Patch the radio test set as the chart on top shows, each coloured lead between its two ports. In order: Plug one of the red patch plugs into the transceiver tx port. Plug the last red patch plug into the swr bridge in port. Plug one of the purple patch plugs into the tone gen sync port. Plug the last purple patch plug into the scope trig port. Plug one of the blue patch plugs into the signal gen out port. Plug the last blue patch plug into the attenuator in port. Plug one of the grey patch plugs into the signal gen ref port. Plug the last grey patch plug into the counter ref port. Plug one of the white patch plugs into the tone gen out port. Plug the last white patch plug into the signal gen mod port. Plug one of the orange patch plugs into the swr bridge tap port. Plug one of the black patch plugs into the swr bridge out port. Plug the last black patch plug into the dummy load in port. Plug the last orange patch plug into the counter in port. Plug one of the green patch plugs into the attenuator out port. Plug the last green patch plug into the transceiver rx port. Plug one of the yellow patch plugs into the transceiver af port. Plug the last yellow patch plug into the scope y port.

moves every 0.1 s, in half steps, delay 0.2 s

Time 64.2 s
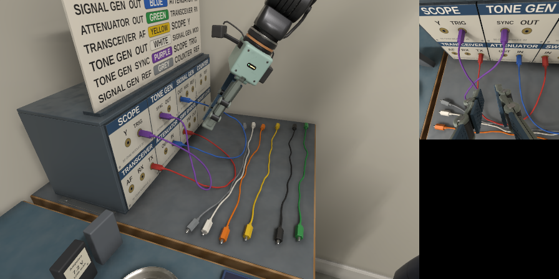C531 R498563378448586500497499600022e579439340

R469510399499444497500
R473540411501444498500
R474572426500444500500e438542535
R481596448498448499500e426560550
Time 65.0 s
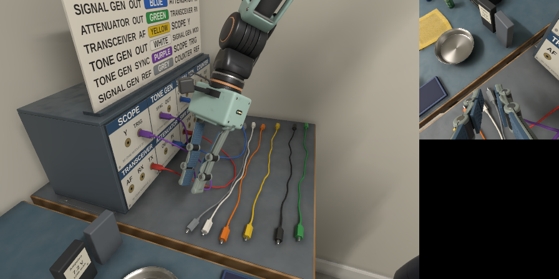C531 R489583345467587463426500567022e563450346

R500538500500488500500
R499514502500496500500
hold
hold
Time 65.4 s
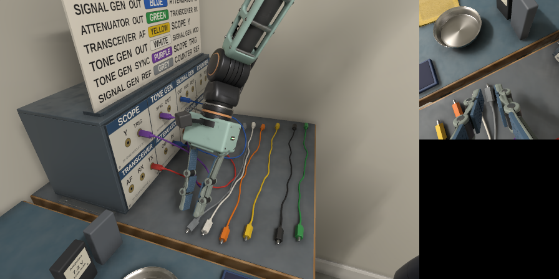C531 R488596345473587458416500554022e555462354

hold
R501522498500504500500
R503544499500506500500
R503548499
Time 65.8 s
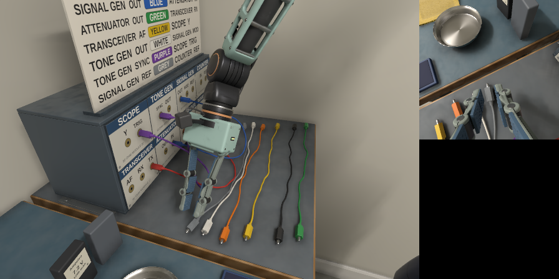C531 R488596345473587458416500554022e554463354

R500534500500502500477
R500518500
hold
R498504499
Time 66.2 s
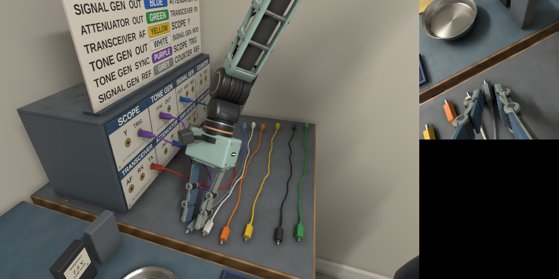C531 R489604344472587459418500557020e552468358

hold
hold
R500500500
R512478509500502500500e514478492
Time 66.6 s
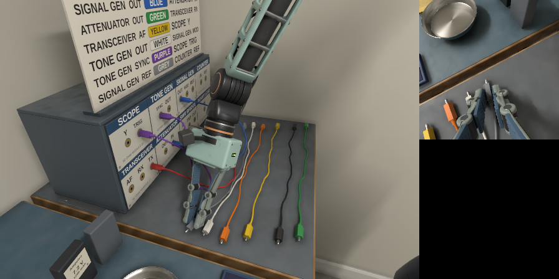C531 R489604344472587459418500557014e552468358

R528450517500506500500e533454486
R551430529500514500500e557436489
R571428543500522500500e573430493
R581436558498526499500e576436496
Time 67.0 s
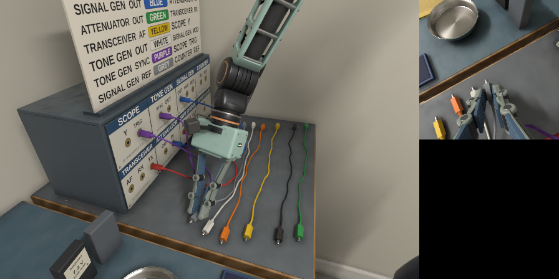C531 R493597347470587460420499560014e556464357

R581446564498526499500e572448497
R580458572498528499500e567458497
R580466577498530499500e558468498
R577472582500532500500
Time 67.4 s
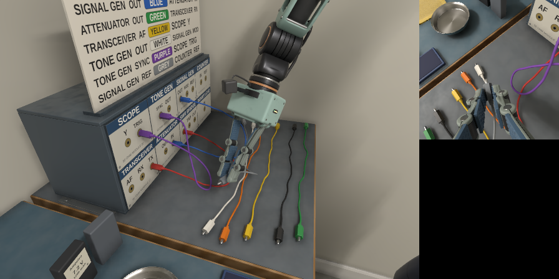C531 R510584360462587467433499575014e572449355

R574474587500532500500
R567476589500532500500
R560476597501534498500
R550474602501536498500
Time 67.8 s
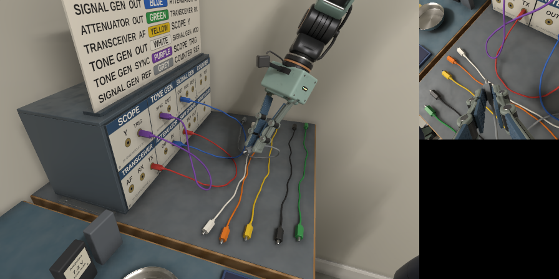C531 R527578378455586477453499588014e585444355

R540472604500536500500
R528472608500536500500
R514472607500534500500
R494472609500534500500
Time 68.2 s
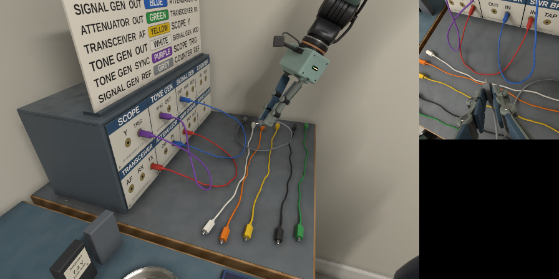C531 R537572401451586489478500598014e591442357

R475474604502534501500e476518514
R448480594502532501500
R422486578502532501500
R402492564502532501500
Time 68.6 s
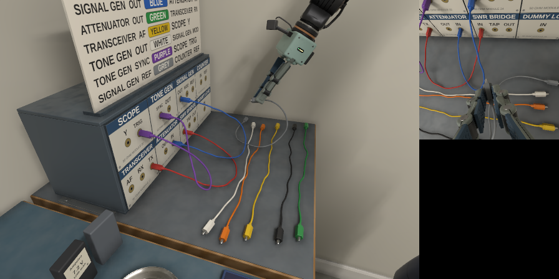C531 R534566424450586501503501600014e589445360

R393498548502528501500
R393502537502526501500
R397504530502524501500
R417504523502516501500
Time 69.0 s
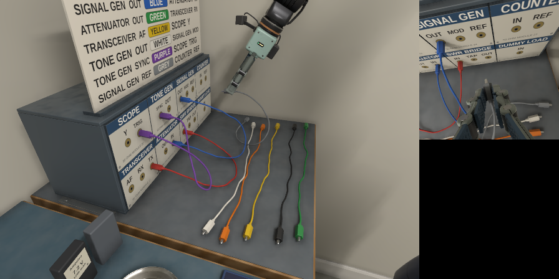C531 R513565437452587512525501597014e577452363

R441502516502508501500e459528496
R469500510501504503500e478514496
hold
hold
